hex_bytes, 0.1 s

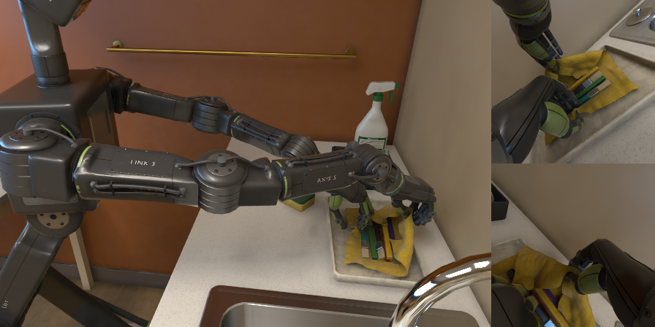R 374 489 694, 20 97 13, 95 -23 23, 0, tips 16 45 122, 22 58 125, 4 55 124, -12 52 122, -27 55 109. L 259 537 722, 21 98 -5, -94 22 27, 23, tips 15 -28 124, 21 -66 125, 4 -65 125, -13 -67 122, -27 -69 110. Base. Camera 1483, 0 46 89, 100 0 0

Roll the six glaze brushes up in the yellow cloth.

800800800800800800FF68008008008008008008008008008008008008008008007FB8038157F28077FEC3D80080080080080080080080080080080E80080180F800800800800
